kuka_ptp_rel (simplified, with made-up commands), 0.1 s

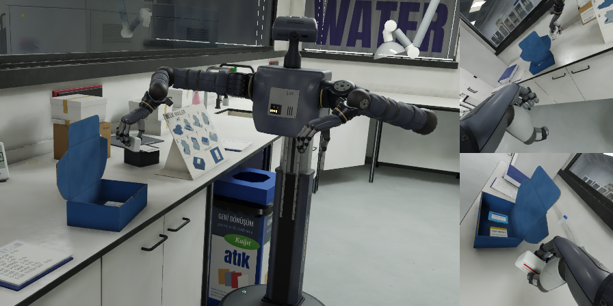R joints 99 79 -104 112 52 -63 65, 538 -429 190, 8 -3 -100, 92 -37 8, 21, tips 15 27 124, 21 63 125, 4 63 125, -13 62 122, -27 83 109. L joints 57 74 -46 119 101 -59 -16, 469 235 252, 10 -15 -98, -56 81 -18, 54, tips 15 -12 124, 21 -81 126, 4 -82 126, -12 -82 122, -28 -84 109. Torso joints 793. Base. Camera 2073 707 622, -88 -42 -23, -44 90 6

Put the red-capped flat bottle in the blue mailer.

R: GRIP(5.7)
L: PTP_REL {A1 0.03, A2 -0.03, A3 -0.01, A4 0.02, A5 -0.04, A6 -0.02, A7 0.06}
SET_base({forward 0.0, left 0.0, turn_left 2.95})
